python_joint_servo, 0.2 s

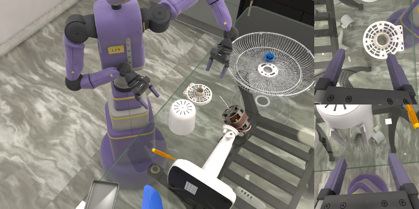R joints 19 20 -80 128 -14 -71 -138, 220 97 114, 54 54 -64, 71 -71 -1, 68. L joints 68 124 -108 104 -36 47 -117, 146 398 155, 40 -41 -82, -83 -54 -13, 68. Torso joints 382. Camera 1139 -38 1259, -61 11 -78, 18 98 -1
right.servo_j([0.331, 0.342, -1.398, 2.227, -0.240, -1.239, -2.411])
right.gripper.move(0.068)
left.servo_j([1.189, 2.172, -1.880, 1.822, -0.620, 0.814, -2.050])
left.gripper.move(0.068)
torso.move(0.382)

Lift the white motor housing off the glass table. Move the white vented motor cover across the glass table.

right.servo_j([0.332, 0.341, -1.397, 2.230, -0.238, -1.242, -2.412])
left.servo_j([1.131, 2.165, -1.895, 1.805, -0.696, 0.870, -2.010])
torso.move(0.381)
